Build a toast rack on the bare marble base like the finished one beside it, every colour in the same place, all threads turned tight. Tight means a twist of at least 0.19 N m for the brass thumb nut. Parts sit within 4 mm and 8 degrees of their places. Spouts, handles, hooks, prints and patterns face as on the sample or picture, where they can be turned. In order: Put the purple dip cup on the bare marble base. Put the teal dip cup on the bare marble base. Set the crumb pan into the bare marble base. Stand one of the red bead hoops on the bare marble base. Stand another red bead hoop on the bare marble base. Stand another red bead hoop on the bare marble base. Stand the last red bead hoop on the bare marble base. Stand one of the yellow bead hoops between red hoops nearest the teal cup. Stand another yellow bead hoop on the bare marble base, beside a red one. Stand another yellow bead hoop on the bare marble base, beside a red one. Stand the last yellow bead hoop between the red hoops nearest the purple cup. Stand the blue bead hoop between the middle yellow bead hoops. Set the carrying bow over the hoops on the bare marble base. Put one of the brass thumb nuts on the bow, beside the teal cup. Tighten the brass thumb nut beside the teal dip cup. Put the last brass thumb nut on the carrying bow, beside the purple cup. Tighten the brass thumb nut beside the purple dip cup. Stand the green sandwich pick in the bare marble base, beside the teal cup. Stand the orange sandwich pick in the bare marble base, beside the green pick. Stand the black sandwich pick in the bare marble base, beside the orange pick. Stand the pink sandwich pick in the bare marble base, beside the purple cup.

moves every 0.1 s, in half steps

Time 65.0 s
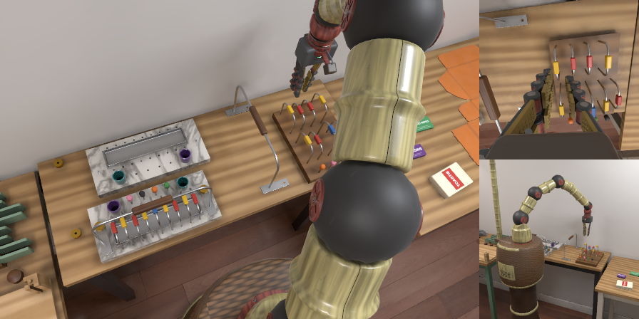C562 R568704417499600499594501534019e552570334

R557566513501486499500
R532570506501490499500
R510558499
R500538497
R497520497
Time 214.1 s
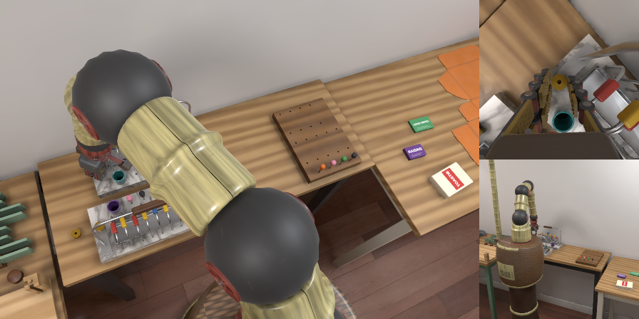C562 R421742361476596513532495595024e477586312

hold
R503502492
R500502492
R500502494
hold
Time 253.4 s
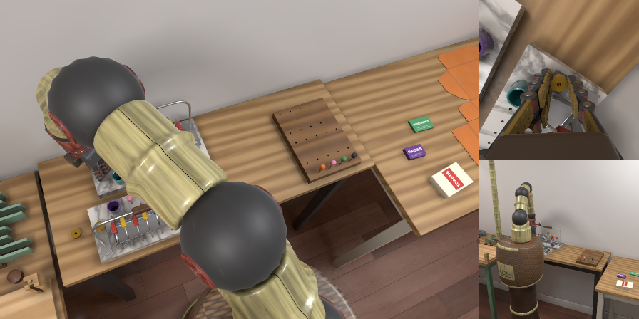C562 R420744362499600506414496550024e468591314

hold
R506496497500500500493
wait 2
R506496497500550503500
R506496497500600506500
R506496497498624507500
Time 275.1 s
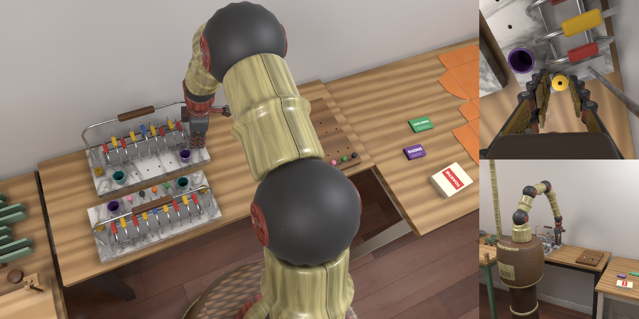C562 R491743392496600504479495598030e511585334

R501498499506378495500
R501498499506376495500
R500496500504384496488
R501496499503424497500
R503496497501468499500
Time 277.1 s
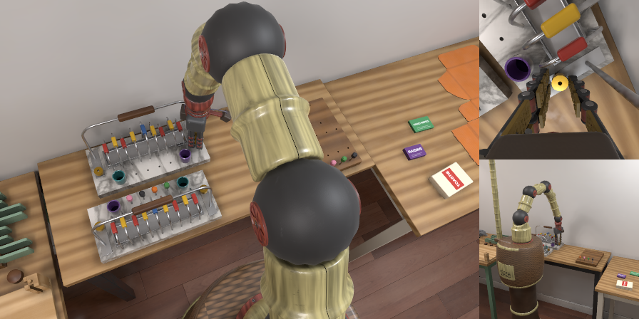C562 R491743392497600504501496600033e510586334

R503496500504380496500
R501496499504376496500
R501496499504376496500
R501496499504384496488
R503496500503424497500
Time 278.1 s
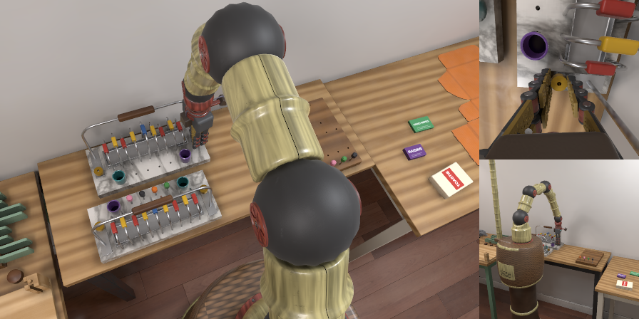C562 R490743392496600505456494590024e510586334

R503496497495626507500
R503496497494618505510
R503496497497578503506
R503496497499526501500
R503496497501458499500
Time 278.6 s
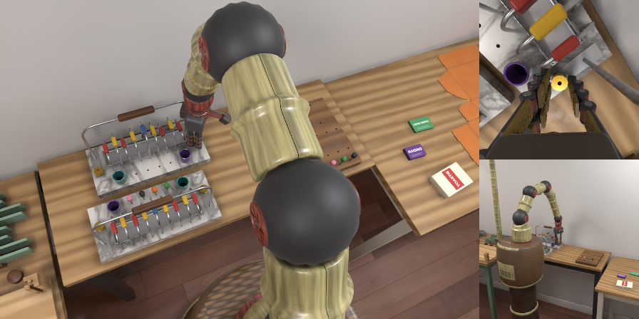C562 R491743392497600504519496598030e510585334

R503496497503406497500
R501498499504380496500
R501498499504376496500
R501496499506376495500
R501496499504384496488
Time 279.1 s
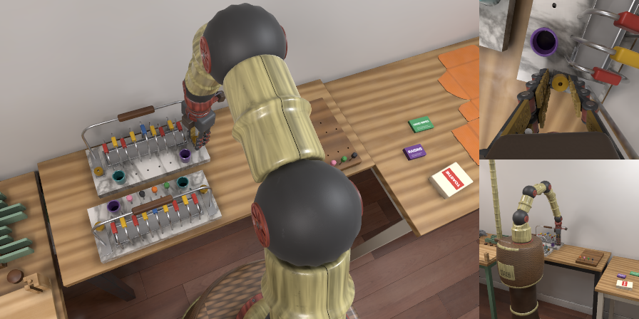C562 R491743392496600505424494564029e511586334

R501496499503424497500
R503498497501476499500
R504498496499542501500
R504498496496594504500
R504498496494620505492
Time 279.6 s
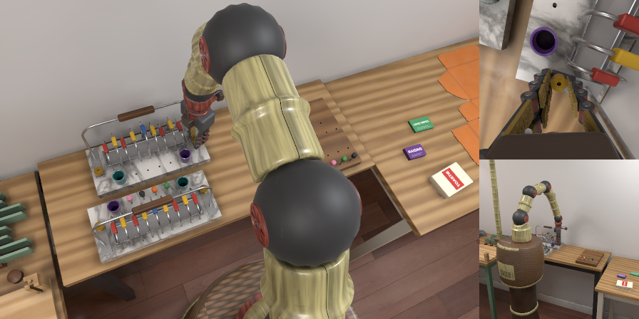C562 R490743392496600504437494578024e511586334

R504498496495626507500
R504498496497626505500
R504498496496618504510
R503498497496578504506
R503498497497526503500
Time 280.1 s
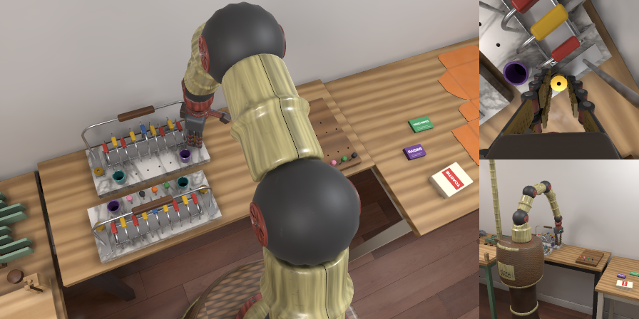C562 R490743392496600504521496598024e510586334

R503498497501460499500
R503498497504408496500
R501496499504382496500
R501496499504378496500
R501496499504376496500
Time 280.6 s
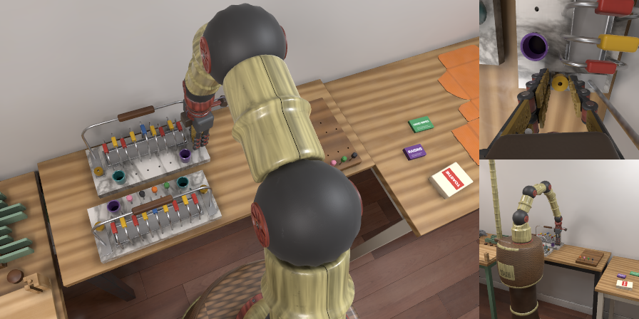C562 R490743392496600504440494580030e511586334

R501496499506384495488
R501496499504424496500
R503496497501474499500
R503496497497540503500
R503496497496594504500
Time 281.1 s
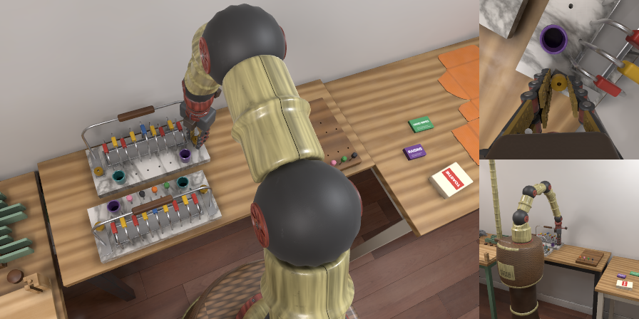C562 R490743392496600504422494563024e511586334

R503496497497620505493
R503496497497624505500
R503496497495624507500
R503496497495616507510
R503496497497576505506
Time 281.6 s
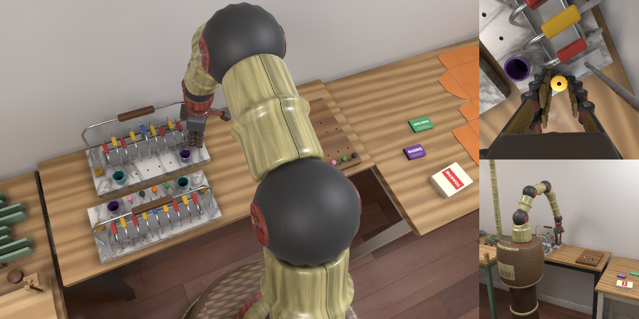C562 R490743392496600505516496599024e510586334

R503496497499526501500
R503496497501460499500
R501496499504406496500
R501498499504380496500
R501498499503376495500
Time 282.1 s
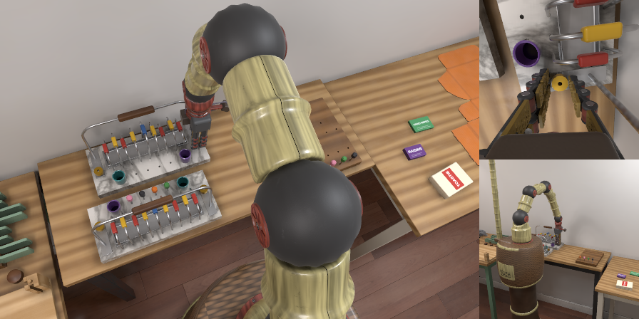C562 R490743392496600504458494591030e511586334

R503498500503376495500
R503496500504384496488
R503496497504424499500
R503496497503476500500
R503496495499542501500
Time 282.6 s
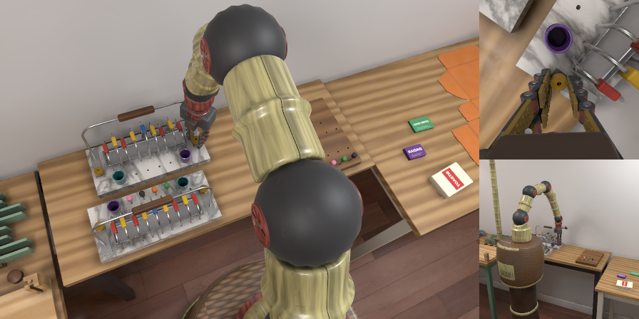C562 R490743392496600505413494549024e511586334

R503496495496594504500
R503496495494620505492
R503496495495626507500
R502496496495626507500
R502496496496618504510
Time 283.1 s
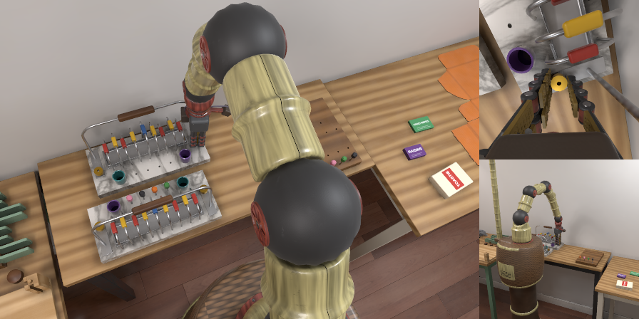C562 R490743392496600505498495600024e511586334

R502496496497578503506
R503496497499528501500
R503496497500462500500
R503496497503408497500
R501496499504382496500
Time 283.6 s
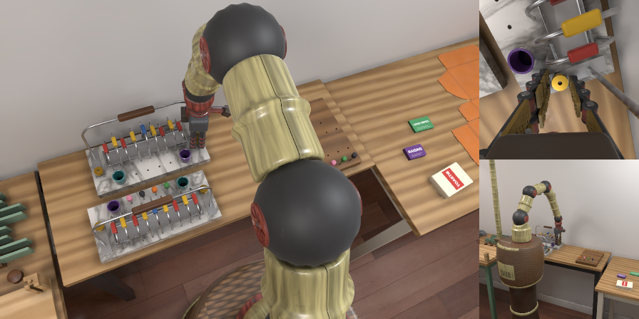C562 R491743392496600505479495598030e511586334

R501496499504376496500
R501498499504376496500
R501498499504384496488
R501496499503424497500
R503496497501466499500
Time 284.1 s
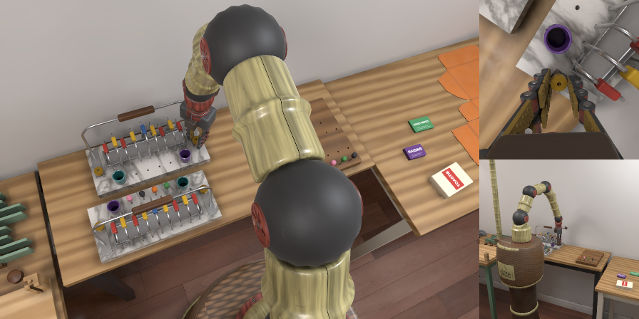C562 R490743392496600504411494545025e511586334

hold
hold
R504496496499550501492
R504498496496600504500
R504498496495624507500
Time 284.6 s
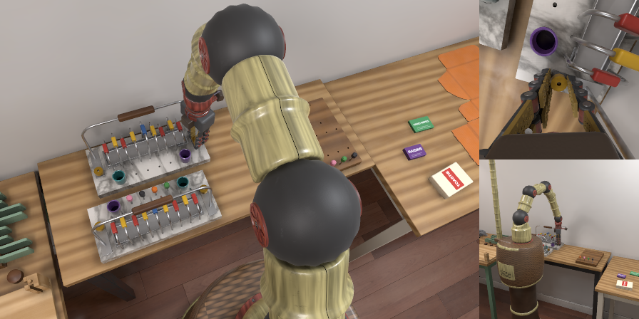C562 R490743392496600504437494578024e511586334

R504498496495626507500
R503498497496626504500
R503498497496618504510
R503498497496578504506
R503498497500526503500
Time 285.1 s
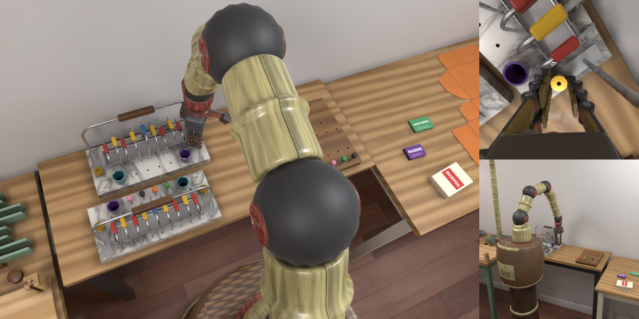C562 R490743392496600504522497598024e510586334

R503498497501458499500
R503498497503406497500
R501496499504382496500
R501496499506376495500
R501496499506376495500
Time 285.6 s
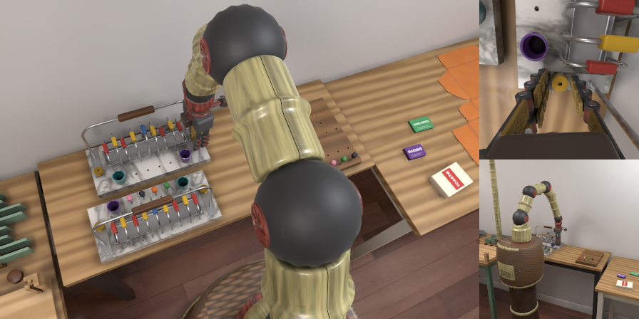C562 R490743392496600505439494579034e511586334

R501496499504384496484
R503496500503424497500
R503496497501474499500
R503496497499542501500
R503496497496594504500
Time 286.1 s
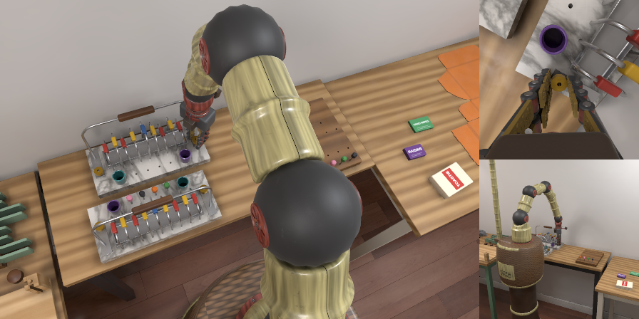C562 R490743392496600504423494563024e511586334

R503496497495620507493
R504496496497624505500
R504496496497624505500
R503496497495616507510
R503496497497576505506
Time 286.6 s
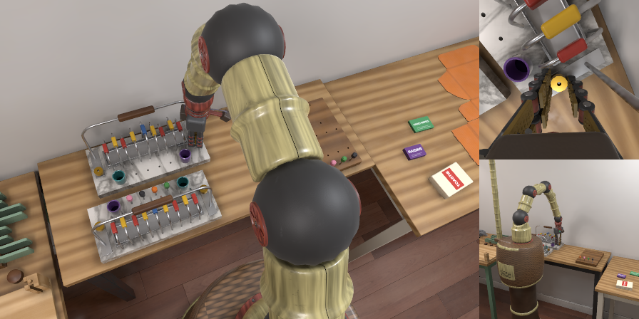C562 R490743392496600505517496598024e510586334

R503496497499524501500
R503496497501458499500
R503496497503406497500
R503496500504382496500
R501498499505378493500
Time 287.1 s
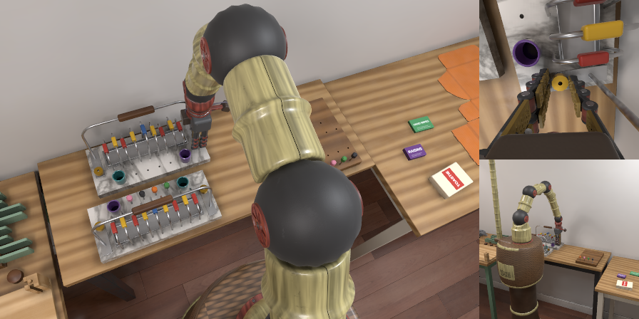C562 R491743392496600504459494591030e511586334

R501498499506376495500
R501496499504384496488
R503494500503424497500
R503496497501474499500
R504498496499540501500
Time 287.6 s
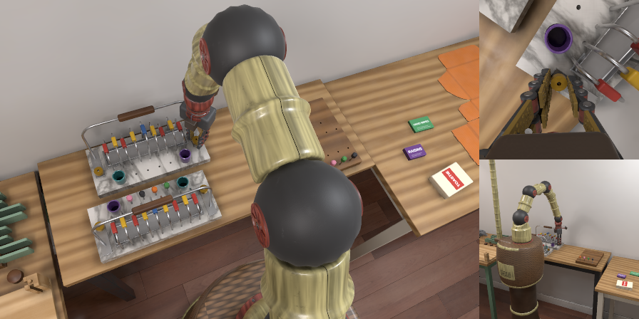C562 R490743392496600505413494548024e511586334

R504498496496594504500
R504498496495620507492
R503498495495626507500
R502498496495626507500
R502496496496618504510
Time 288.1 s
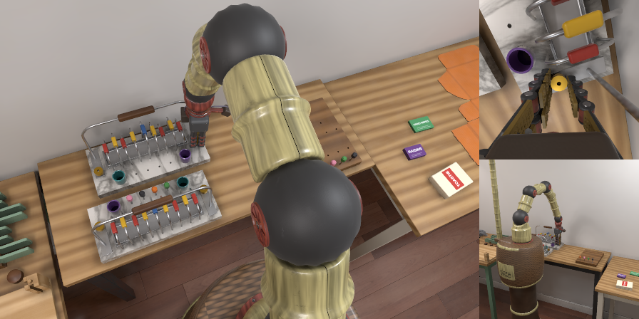C562 R490743392496600505499495600024e511586334

R502496496496578504506
R503496497499526501500
R503498497501460499500
R503498497503408497500
R503496497504382496500
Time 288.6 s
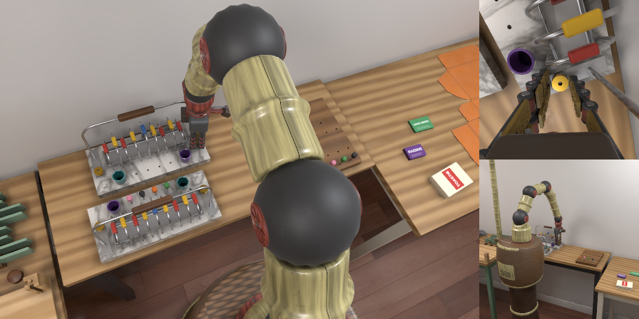C562 R491743392496600504480495598030e511586334

R501496499504376496500
R501496499506376495500
R501498499504384496488
R501496499503424497500
R503496497501476499500
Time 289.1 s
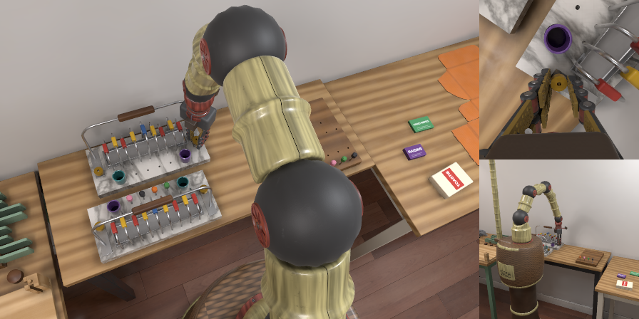C562 R490743392496600504411494546025e511586334

R504496496499542501500
R504496496496592504500
R504496496495620507492
R504496496497626505500
R504496496496626504500
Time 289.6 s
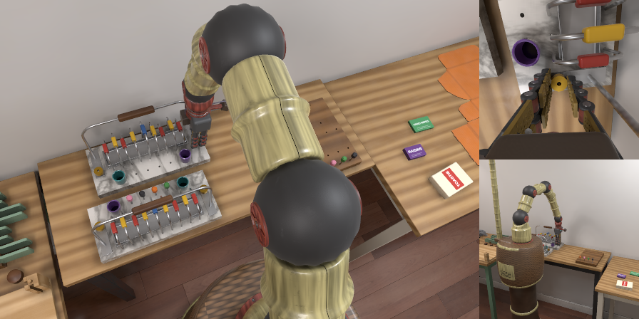C562 R490743392497600505476494597024e511586334

R503496497494618505510
R503496497497580505506
R503496497500528503500
R503496497501460499500
R503498497502408496500
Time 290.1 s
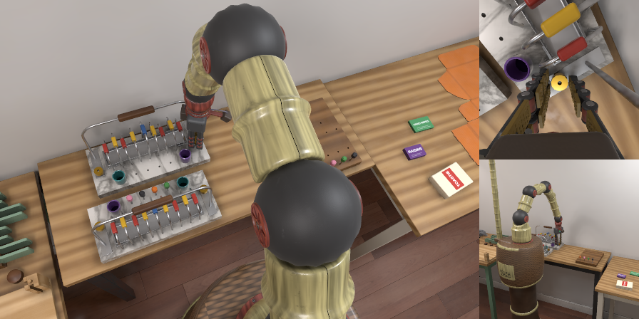C562 R491743392496600504501496600030e511586334

R501498499503382495500
R501498499504376496500
R501496499504376496500
R503496497504384496488
R501496499504424499500
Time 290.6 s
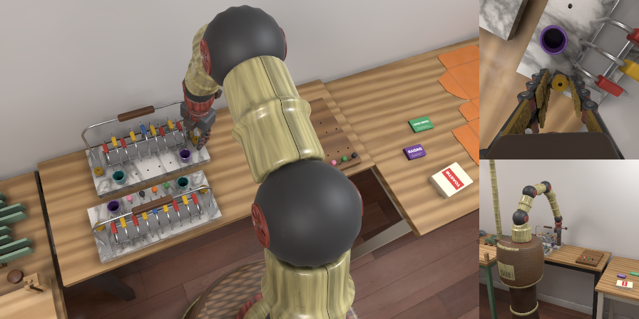C562 R490743392496600504414495550030e511586334

R501496499503474500500
R503496500499542501500
R501496499497592503500
R503498497496618504500
R503498497495624507500
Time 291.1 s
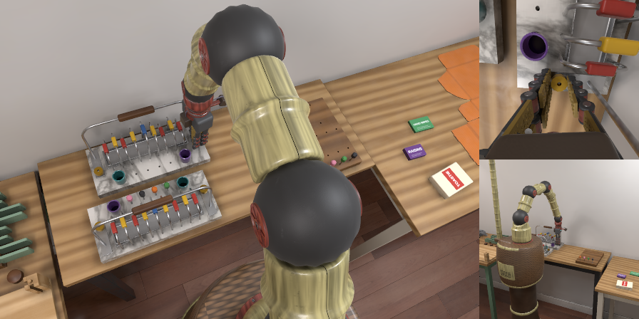C562 R490743392497600505456494590024e510586334

R503498497495624507492
R504498496497616505510
R503498497497578503506
R503498497499526501500
R503498497500458500500
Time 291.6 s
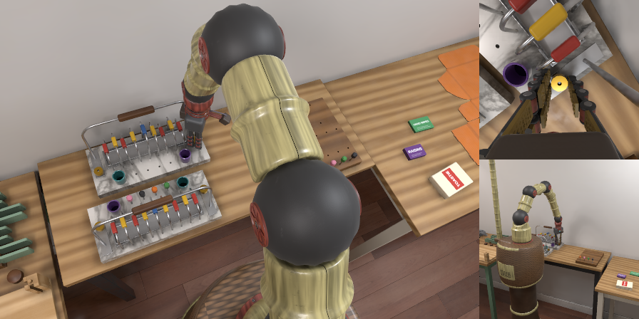C562 R490744392497600505518496598029e510586334

R503496497503406497500
R503496500504382496500
R501496499506376495500
R501496499506376495500
R501496499504384496488
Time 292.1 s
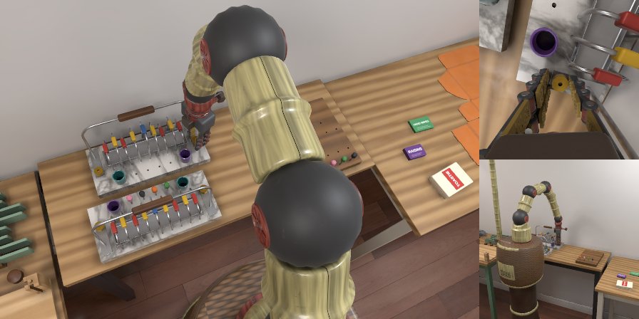C562 R490743392496600505424494564029e511586334

R501496499503424497500
R503496497501466499500
hold
hold
R504498496497550503492
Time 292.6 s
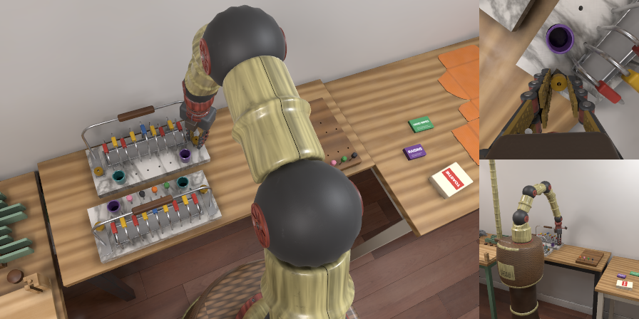C562 R490743392496600505411494546024e511586334

R504498496496600504500
R504498496494624505500
R504498496495626507500
R504498496495626507500
R503498497496618504510
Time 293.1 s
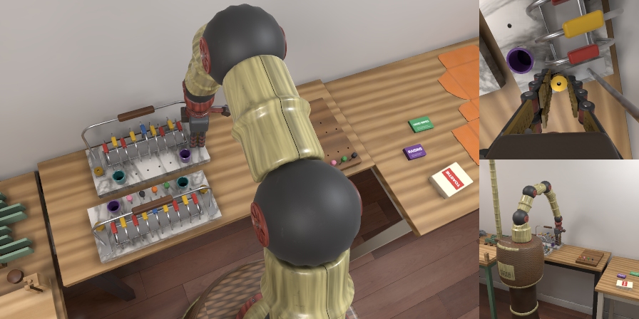C562 R490743392496600505498495600024e511586334

R503498497497580503506
R503498497499528501500
R503498497501460499500
R503498497503406497500
R501496499504382496500
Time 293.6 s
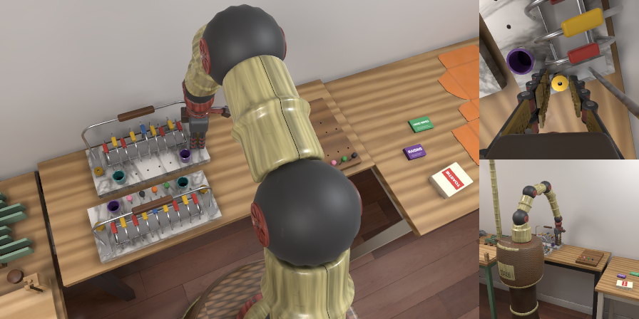C562 R491744392496600504479495598030e511586334

R501496499504378496500
R501496499506376495500
R501496499504384496488
R501496499503422497500
R503496497501474499500
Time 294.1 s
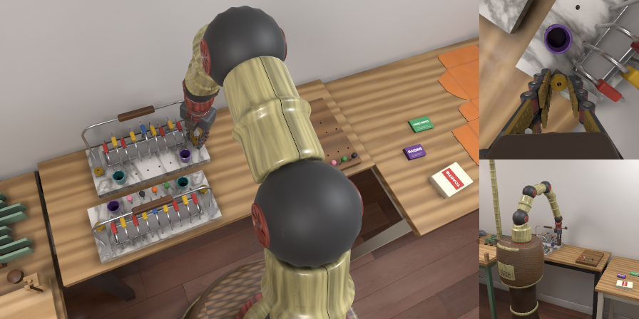C562 R490743392496600504411494545025e511587334

R504498496499542501500
R504498496496594504500
R504498496494620505492
R504498496495624507500
R503498497497626505500
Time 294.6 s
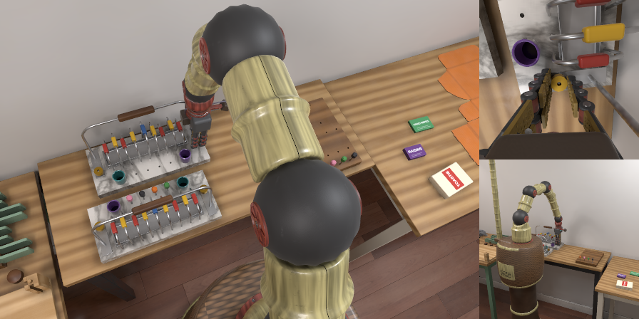C562 R490743392496600505477495597024e511586334

R503498497496618504510
R503498497497578503506
R503498497499524501500
R503498497500458500500
R503498497503408497500
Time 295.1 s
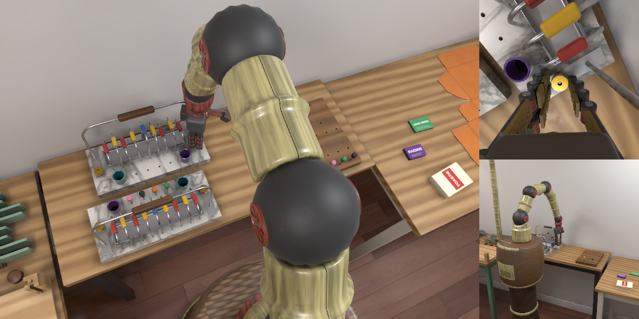C562 R491744392496600504501496600030e510587334

R501496499504382496500
R501494499506376495500
R501496499504376496500
R501496499504384496488
R503496500503424497500
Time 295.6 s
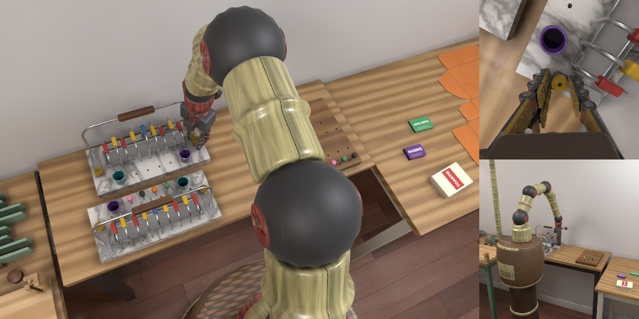C562 R490744392496600504414494550025e511587334

R501496499501474499500
R503496497499540501500
R503496497497594505500
R503496497497620505492
R504496496495624507500
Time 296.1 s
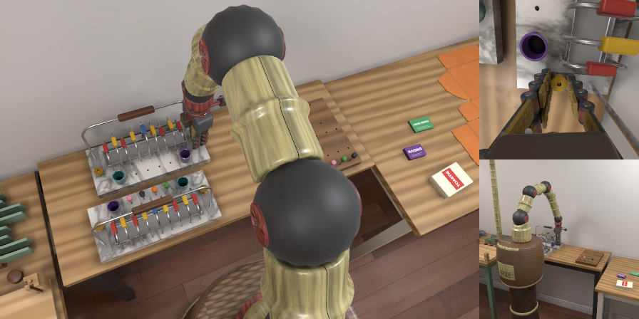C562 R490744392497600505457494590024e510586334

R503496497495624507500
R504496496495616507510
R503496497497578503506
R503496497499526501500
R503496497501458499500
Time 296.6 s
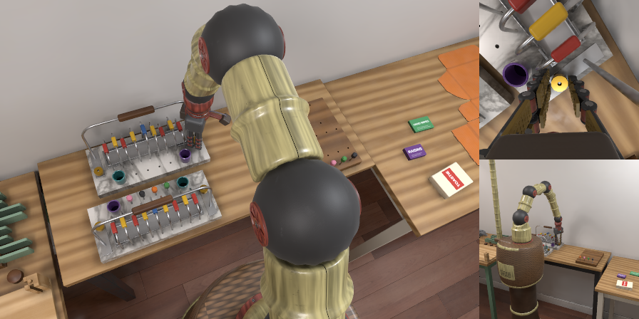C562 R490744392496600505518496598030e510586334

R503496497503406497500
R501496499503382495500
R503496500503376495500
R501496501504376496500
R501498499504384496488
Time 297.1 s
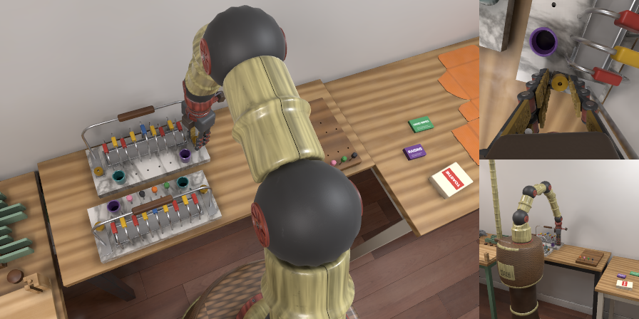C562 R491744392496600504424494565030e511587334

R501496499503424497500
R503496497501474499500
R501496499500542503500
R503498497498594504500
R504498496496620504500
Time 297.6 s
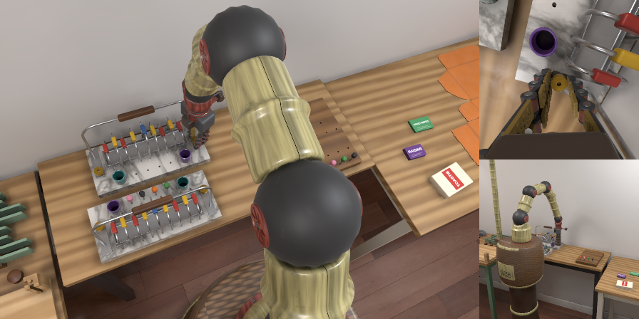C562 R490744392496600505438494578024e511586334

R504498496494624505500
R504498496495624507492
R504498496497616505510
R504498496497578503506
R503496497499526501500
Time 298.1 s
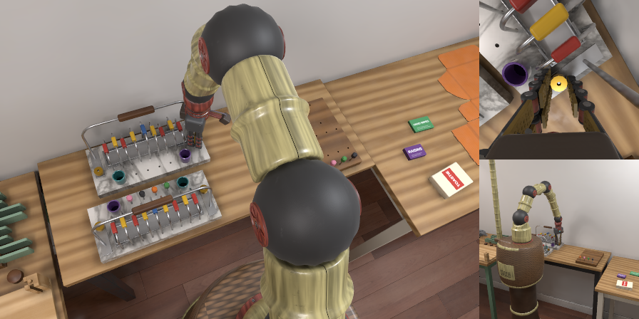C562 R490744392497600505522496598025e510586334

R503496497500460500500
R503496497503408497500
R501498499504382496500
R501498499506376495500
R501496499506376495500
